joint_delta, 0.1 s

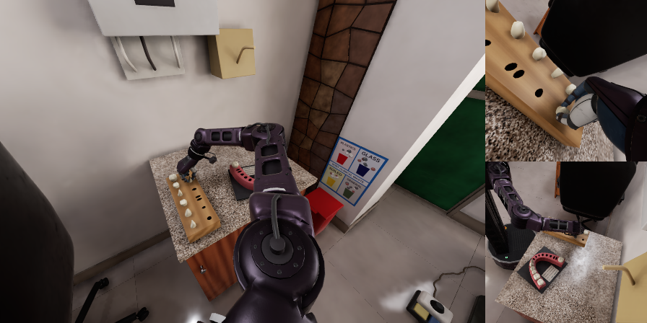R joints 84 80 -100 74 126 -53 -77, 465 -449 57, 9 -10 -99, 60 80 -3, 3, tips 13 27 104, 13 50 106, 5 37 58, -8 34 52, -17 33 47. Torso joints 570. Base. Head -69 39. Camera 82 -83 543, 28 -72 -63, -93 -37 0

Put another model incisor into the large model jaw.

R504502501503496496504497t501513496i502487495m500500497r500500499l500500498 B500500500
